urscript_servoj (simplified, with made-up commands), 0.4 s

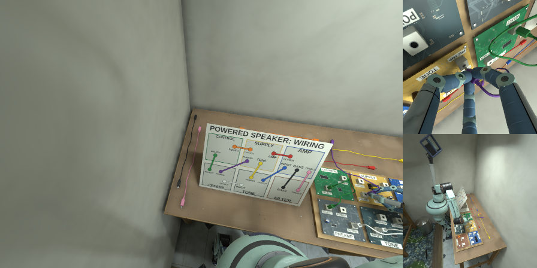R joints 67 55 90 49 61 -144, 321 -404 73, 47 44 -77, 58 51 64, 4, tips 0 -5 144, 11 5 146, -11 5 146. Torso joints 316. Base. Camera 37 224 754, 53 11 -84, 20 -98 0
servoj([1.1666, 0.9683, 1.5654, 0.8526, 1.0633, -2.5212])
rq_move(248)
set_thumb([0.000, -0.005, 0.144])
set_index([0.011, 0.005, 0.146])
set_middle([-0.011, 0.005, 0.146])
set_torso([0.316])
set_base([0.000, 0.000, 0.0000])

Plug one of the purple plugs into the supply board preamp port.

servoj([1.1681, 0.9839, 1.5686, 0.8700, 1.0466, -2.5393])
rq_move(247)
set_thumb([0.000, -0.004, 0.144])
set_index([-0.014, 0.001, 0.131])
set_middle([0.014, 0.001, 0.131])
